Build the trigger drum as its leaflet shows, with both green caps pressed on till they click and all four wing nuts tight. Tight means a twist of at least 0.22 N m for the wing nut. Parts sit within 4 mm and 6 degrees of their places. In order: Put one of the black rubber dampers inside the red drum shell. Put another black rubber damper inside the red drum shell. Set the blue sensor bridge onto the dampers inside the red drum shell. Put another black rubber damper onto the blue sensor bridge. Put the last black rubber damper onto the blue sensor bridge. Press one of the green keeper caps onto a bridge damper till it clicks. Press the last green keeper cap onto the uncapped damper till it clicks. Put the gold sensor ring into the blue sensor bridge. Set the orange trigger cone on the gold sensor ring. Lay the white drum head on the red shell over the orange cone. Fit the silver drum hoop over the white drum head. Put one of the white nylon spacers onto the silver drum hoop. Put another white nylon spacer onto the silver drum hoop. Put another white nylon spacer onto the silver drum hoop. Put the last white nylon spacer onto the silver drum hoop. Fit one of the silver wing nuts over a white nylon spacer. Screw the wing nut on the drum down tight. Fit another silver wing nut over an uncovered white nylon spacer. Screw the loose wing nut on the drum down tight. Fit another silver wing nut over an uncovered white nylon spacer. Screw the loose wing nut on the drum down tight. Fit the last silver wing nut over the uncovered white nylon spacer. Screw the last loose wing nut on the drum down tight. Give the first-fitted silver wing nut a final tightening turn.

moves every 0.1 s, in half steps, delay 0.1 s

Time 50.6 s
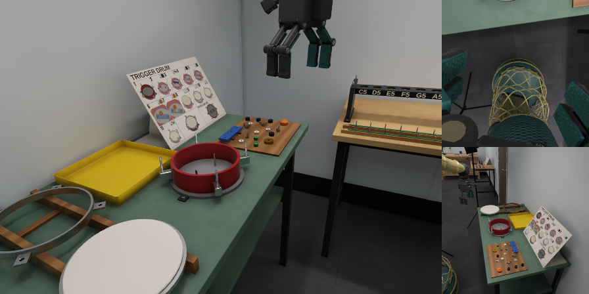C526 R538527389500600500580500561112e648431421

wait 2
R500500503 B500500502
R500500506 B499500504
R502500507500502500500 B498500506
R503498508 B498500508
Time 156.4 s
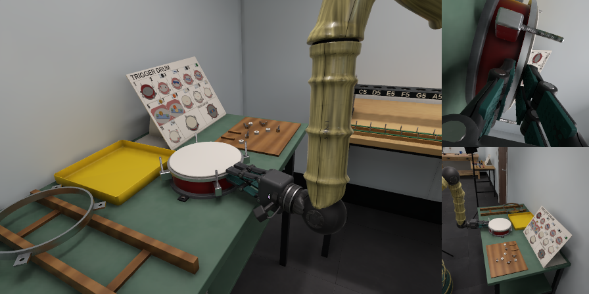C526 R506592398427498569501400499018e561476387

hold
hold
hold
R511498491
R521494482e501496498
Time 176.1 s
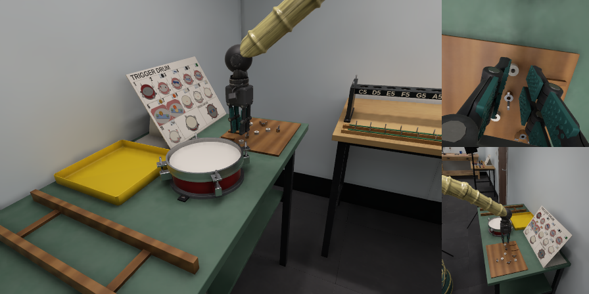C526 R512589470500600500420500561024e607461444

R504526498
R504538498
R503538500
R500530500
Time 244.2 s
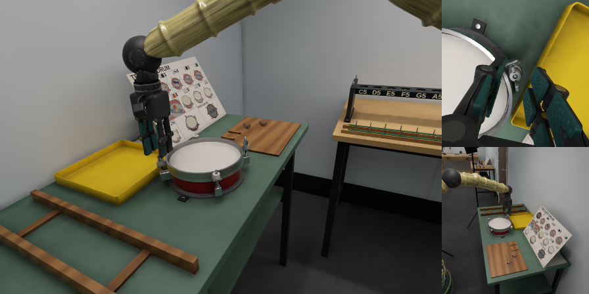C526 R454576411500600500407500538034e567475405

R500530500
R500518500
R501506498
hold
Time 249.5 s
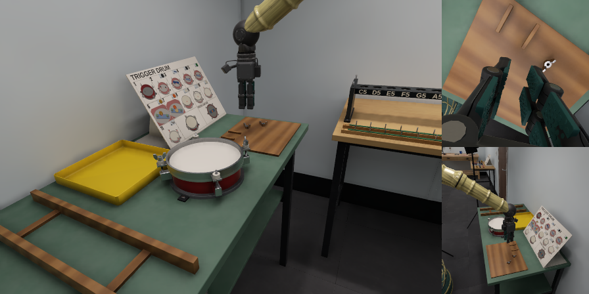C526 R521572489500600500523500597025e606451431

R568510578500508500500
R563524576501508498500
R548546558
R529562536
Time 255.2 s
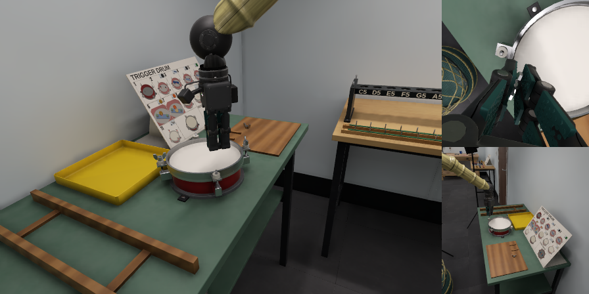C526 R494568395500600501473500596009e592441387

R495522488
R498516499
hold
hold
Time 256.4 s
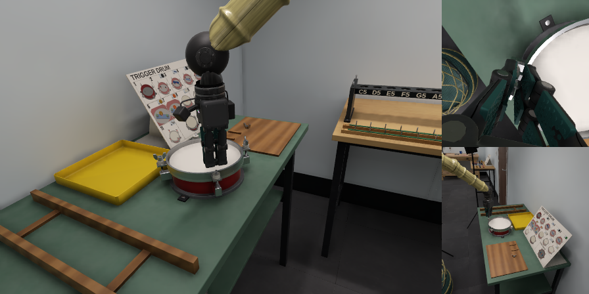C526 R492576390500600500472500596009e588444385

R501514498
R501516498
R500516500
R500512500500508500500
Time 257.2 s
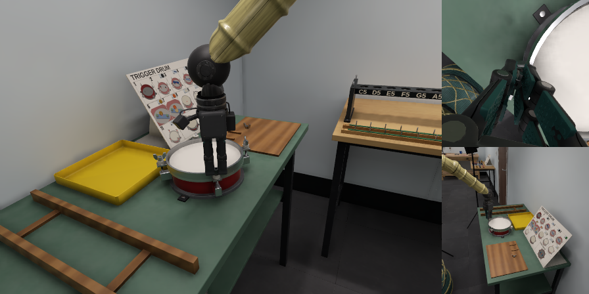C526 R493580390500600500504500600009e585445378

R500506500501594498500e492506464
R500506500500592500500e495504482
R499506502500592500500e497502497
R499506502500594500500e497502503
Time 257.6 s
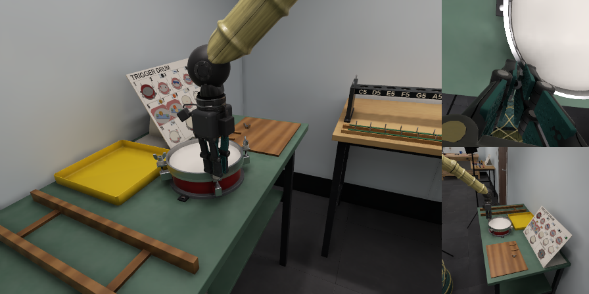C526 R493580390500600500568500573009e584446369

R499506502500592500500e498502499
R500506500500562500500
hold
hold
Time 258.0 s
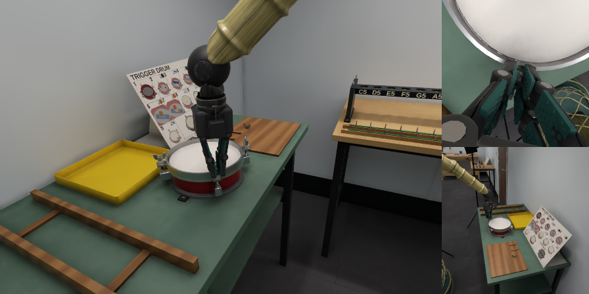C526 R493580390500600500598500522009e584446368

R499506502500502500513
hold
hold
hold
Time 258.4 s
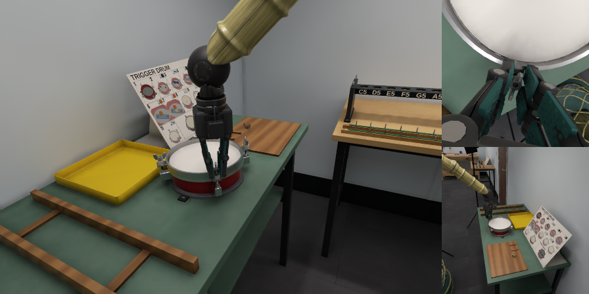C526 R493581390500600500598500519021e583446368

R501496498
R501480498e512490516
R503462500e523480531
R523466507e532474528
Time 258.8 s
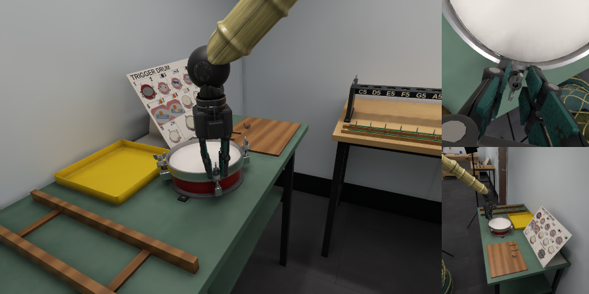C526 R492580390500600500598500519022e584445369

R548488512500498500478
R541508504500494500500
R525520490498488499500
R509520471500482497500
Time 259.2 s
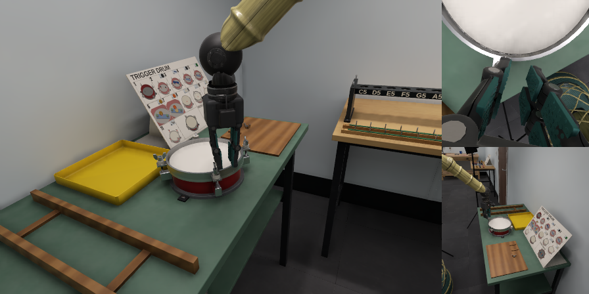C526 R499576391499600500598501521023e591440374

R501508456501482498500
R490502451500482500500
R471504464498482499500
R457502479498482499500
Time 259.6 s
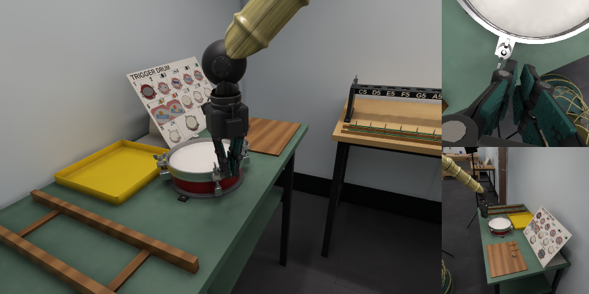C526 R500578383500600501594500534000e590441371

R454500489500482500500
R460498510499482502500
R467498540499484502500
R465500562499484502500
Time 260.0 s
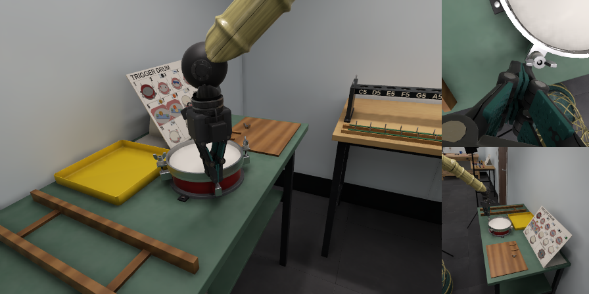C526 R491578381500600500589500546000e585445374

R458500567500482500500
R480500554500482500500
R513500540502482501500
R535498533502482501500
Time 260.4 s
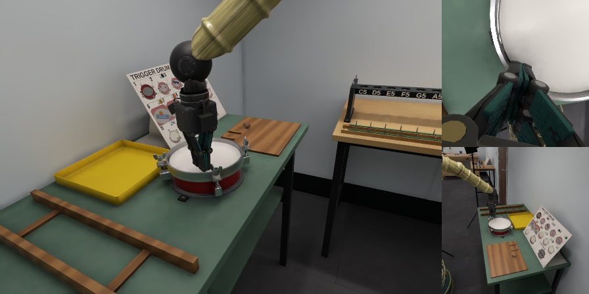C526 R484579394501600499582500557000e582450385

R543498524502482501500
R542500497500484500500e530478518
R545500467500484500500
R551500451501482498500
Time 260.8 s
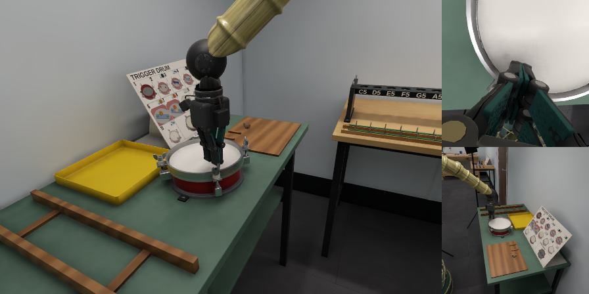C526 R492579398500600500574500568000e587446390

R557500446501482498500
R534498452500482500500
R501500456498482499500
R477502459498484499500
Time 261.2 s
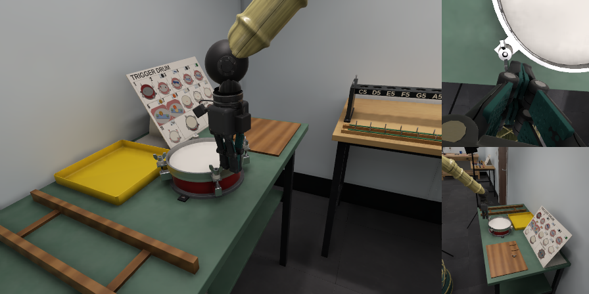C526 R502578388499600501564500577000e592441386

R466502463500482500500
R458500487500482500500
R450500520500482500500
R437500535500482500500
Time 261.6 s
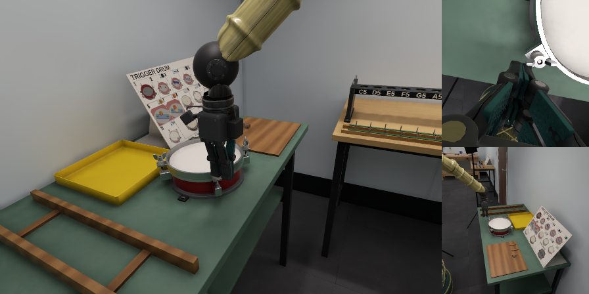C526 R495579381500600501553499585000e588444385

R430500535500482500500e464544541
R454500534500484500500e479532543
R490500542499484502500e500512540
R514498544499482502500e514498539
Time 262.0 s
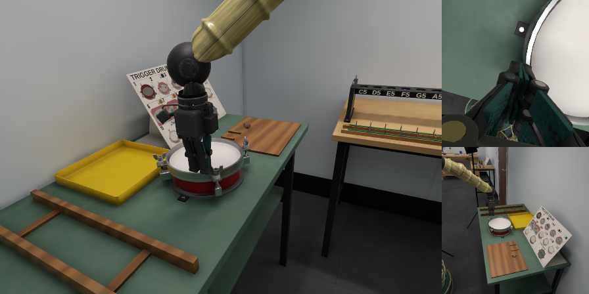C526 R483579389501600500542499591000e582452393

R524498542502482501500e521494540
R537500522502482501500e527484526
R553500494500482500500
R570498481500482500500
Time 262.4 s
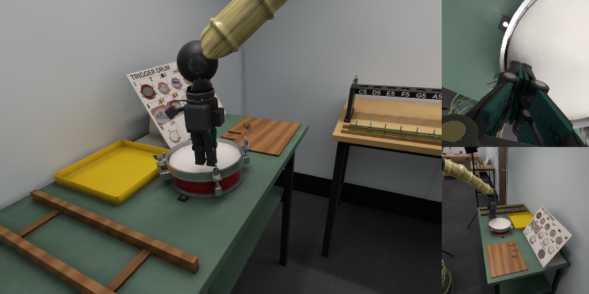C526 R488579397500600500529500596000e586450401

R577498485501482498500
R554498478501484498500
R521500460498484499500
R500502452498482499500
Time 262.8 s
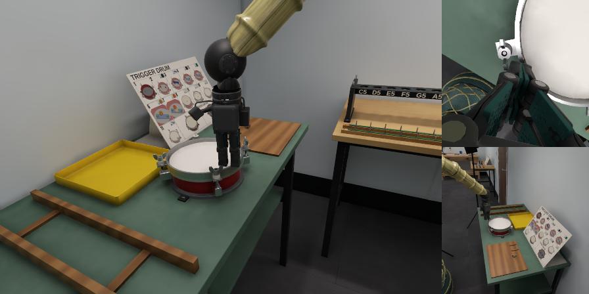C526 R502579393499600500516500599000e594444401

R490502451501482498500
R470500471501482498500
R447500491498482499500
R429500499497482500500
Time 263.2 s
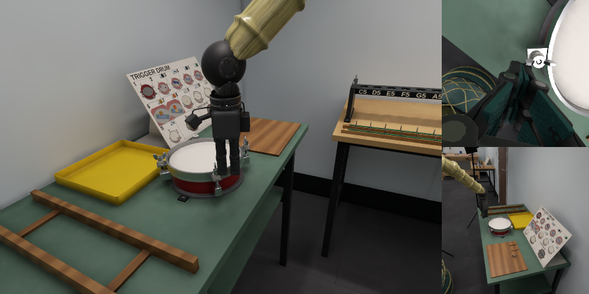C526 R499579384500600501503499600000e591445399

R423502497499484502500
R444500507502484501500e470536516
R468498528502482501500e488526532
R488498548499482502500e501516538
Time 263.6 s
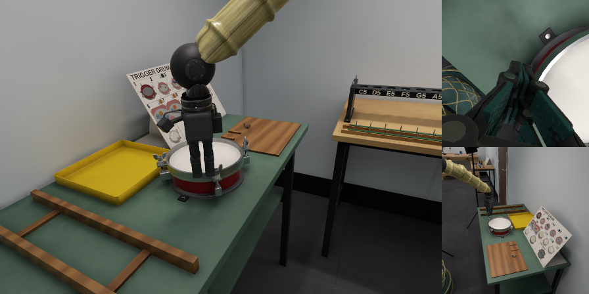C526 R485579384501600500490500600000e583453402

R498500551499482502500e508510539
R522500535502482501500e521496537
R548498518502484501500e535480530
R542488516500490500500e534478522
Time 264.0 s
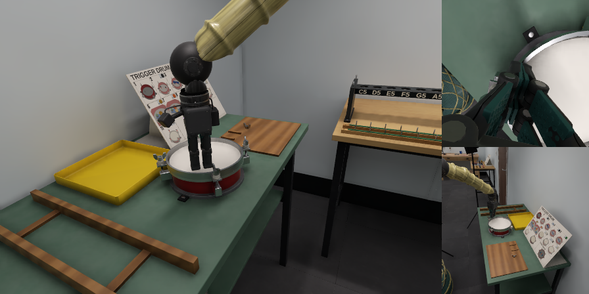C526 R485579394500600500477500597000e585456410

R520478520500496500534
R509482492
R515492455
R514496454
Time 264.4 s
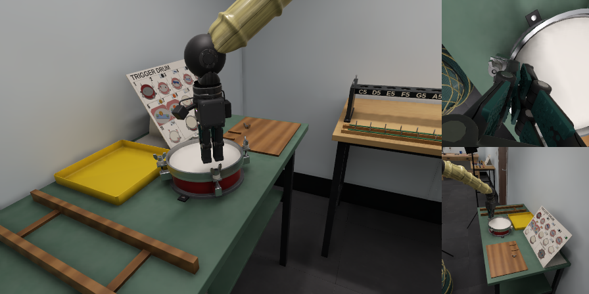C526 R491576396500600500472500596012e591452412

hold
hold
R500502503
hold
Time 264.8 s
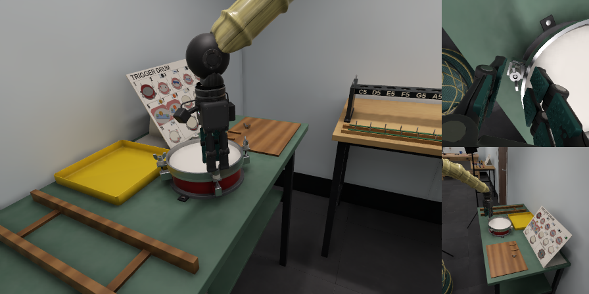C526 R492576390500600500472500596034e591450409

hold
hold
hold
R500514500
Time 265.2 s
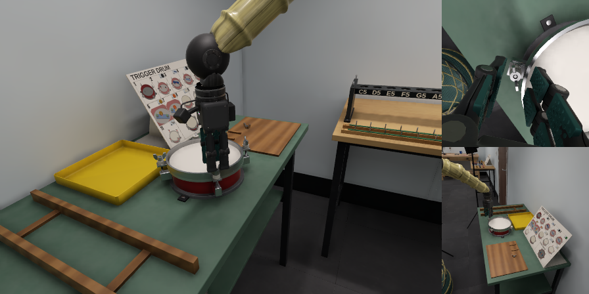C526 R493576390500600500472500596034e591450409

R500528500
R500528500
R500518500
R501508498
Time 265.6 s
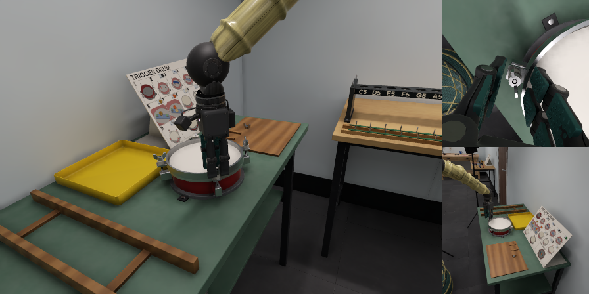C526 R492580390500600500472500596034e589452409

hold
hold
R500500500500500500466
hold
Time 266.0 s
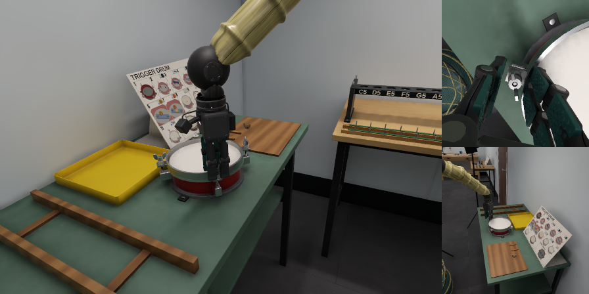C526 R493581390500600500472500596034e588452409

hold
hold
R500500500500506500500
R500500500500546500500
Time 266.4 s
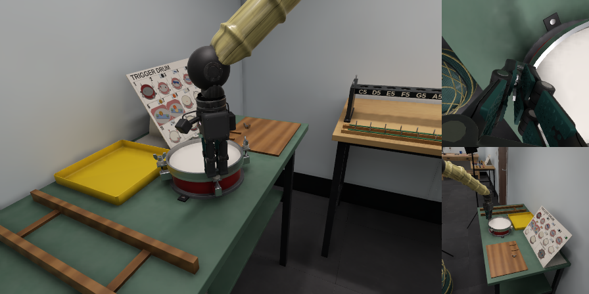C526 R493581390500600500473500596009e588452409

R500500500500580500500
R498500499500562500500
hold
hold
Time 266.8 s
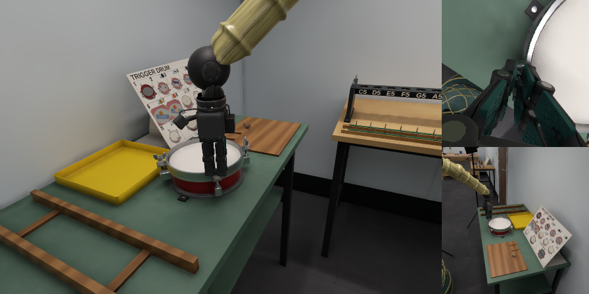C526 R493581390500600500512500599009e587449401

hold
R500500500500538500500e498494477
R500500500500574500500
R500500500500588500500
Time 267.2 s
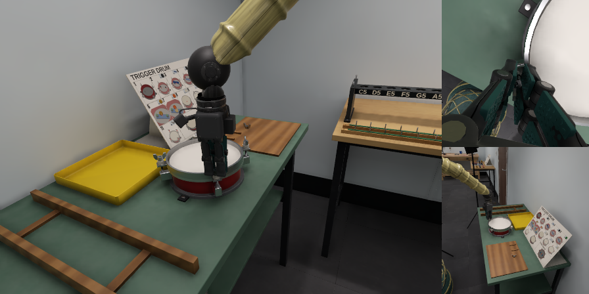C526 R493581390500600500530501595009e587449399

R500500500501584498500
R500500500501554498500
hold
hold
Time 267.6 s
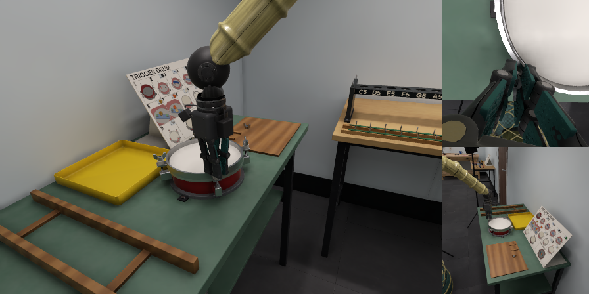C526 R493581390500600500570500571009e586446386

R500500500500542500500
R500500500500576500500e494496447
R500500500500558500500
R500500500500524500500
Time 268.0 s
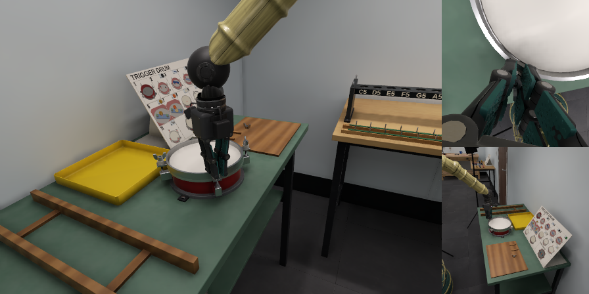C526 R493581390500600500589500546011e585446381

hold
hold
R500500500500504500518
hold
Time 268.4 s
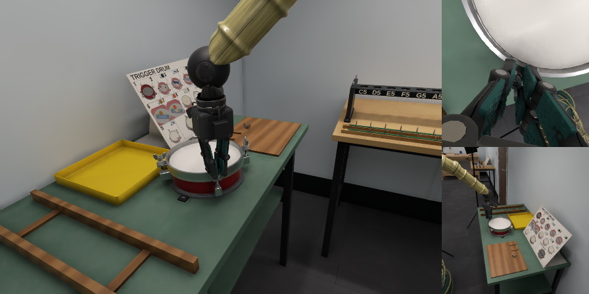C526 R493581390500600500590500543013e585446379

hold
hold
hold
R500500500
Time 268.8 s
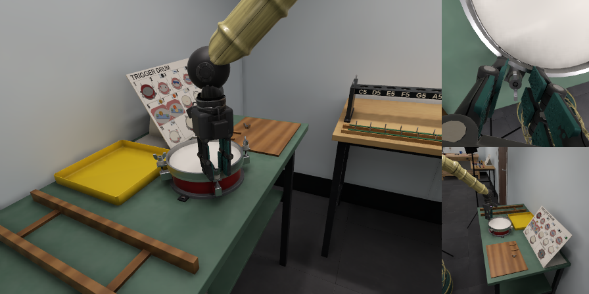C526 R493581390500600500591500542030e585446379

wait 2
R500480500
R500462506500500500494
R509456535500496500500
R517462568500492500500
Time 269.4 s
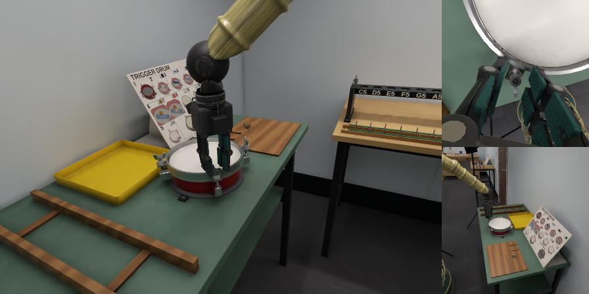C526 R493577390500600500591500542026e587444379

R523478592500488500500
R525492602500488500500
R525498602500488500500
R524498603501488498500
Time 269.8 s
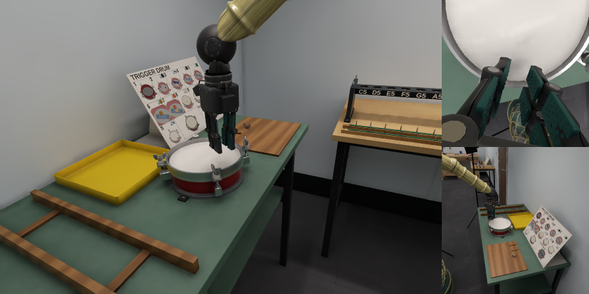C526 R497572408500600499588500548024e593441391

R524498603503488500500e523506571
R524500603502488501500e525508572
R525500602500488500500e526510568
R525498602500488500500e526512565
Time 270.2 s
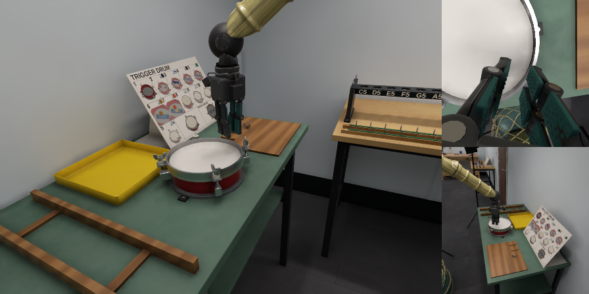C526 R503572431500600500583500556024e598443407

R524498603501488498500e526514565
R524498603503488500500
R526500605502490501500
R525500602500490500500
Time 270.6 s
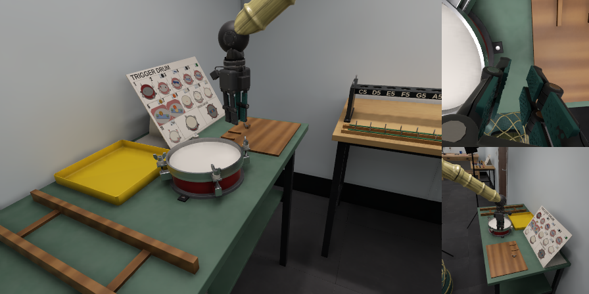C526 R509572454500600500577500564024e604446421

R525498602500488500500
R525500602503488500500
R525500602503488500500
R524500600500488500500e525534559
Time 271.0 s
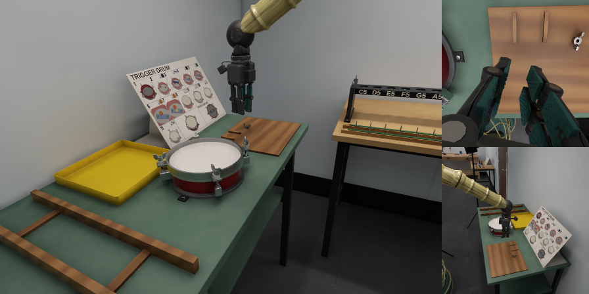C526 R515572476500600500571500570024e609451434

R524510600500488500500e523540562
R522524596502490501500e515542556
R518546574503494500500
R512562547
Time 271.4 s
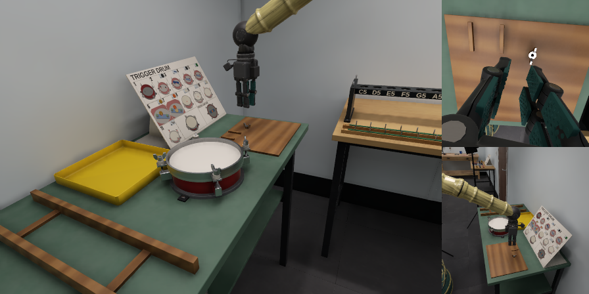C526 R520574498500600499565501576024e614459447

R504564522
R500552506
R500532497
R500516497
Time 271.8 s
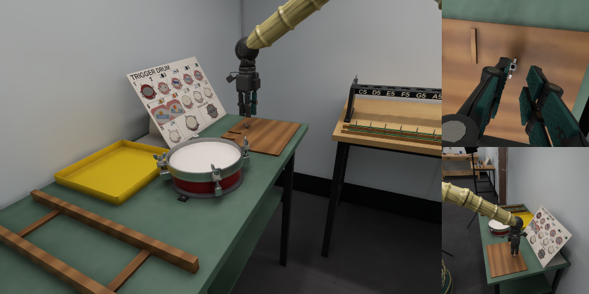C526 R522587505500600500564500577024e611467452

hold
hold
hold
hold
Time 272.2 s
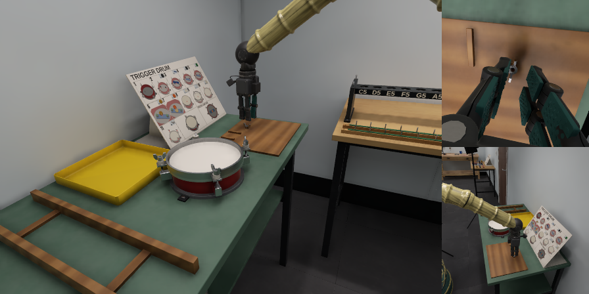C526 R522590505500600500564500577024e610468452

hold
R500498497
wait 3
R497512497
R495526496500498500500
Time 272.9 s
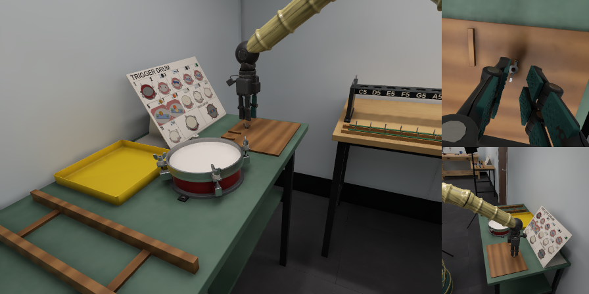C526 R522590505500600500564500577024e610468452

R497538497
R498540499
R498532499
R498518499
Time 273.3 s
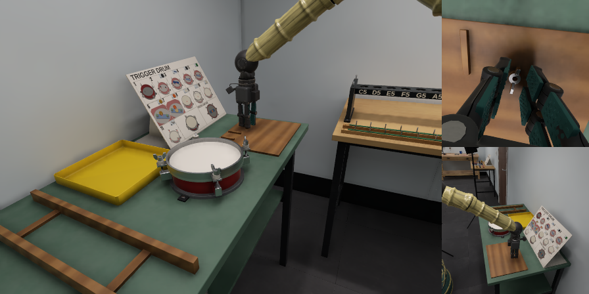C526 R521598504500600500564500577024e607471453

R500506497
R501502498
hold
R500500500500500500476
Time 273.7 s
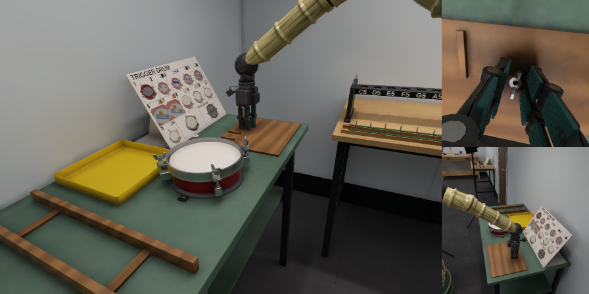C526 R521600504500600500564500577024e607473454

hold
hold
hold
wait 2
R501480498
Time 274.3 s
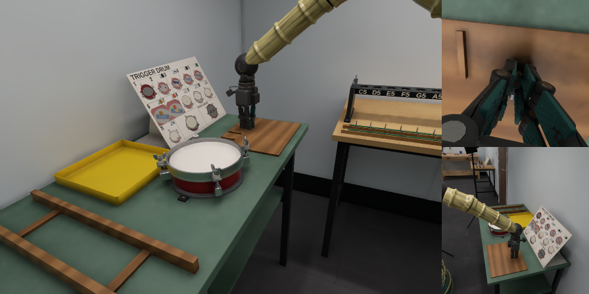C526 R521600504500600500564500577010e607473454

R501456498500498500500
R500426497500488500500e530472499
R500406497500478500500
R498398496500472500500
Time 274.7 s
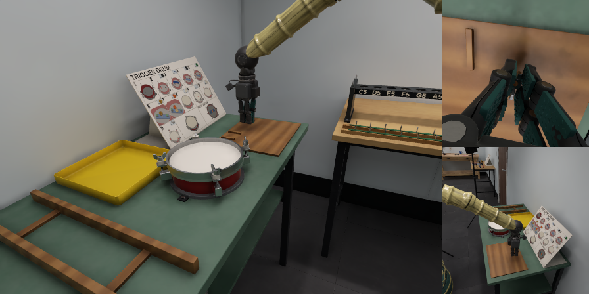C526 R521591504500600500560500580010e610469453

R491400486500468500500
R471418464498466499500
R451442441498466499500
R437470426501466498500
